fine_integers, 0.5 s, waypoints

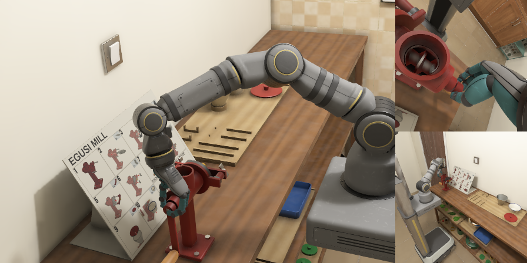R 463 287 179, 38 3 -92, -91 18 -37, 15, tips 13 26 104, 18 57 105, 3 50 103. Base. Camera -56 1160 909, 39 -79 -47, -91 -40 -8
46335,28749,17920,-17958,21508,-3250,1524,1298,2588,10378,1827,5731,10545,342,5012,10258,0,0,0

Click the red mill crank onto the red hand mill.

46335,28755,17828,-18006,21475,-3319,90,1316,3084,10276,1763,5335,10443,374,4878,10256,-2,2,-1
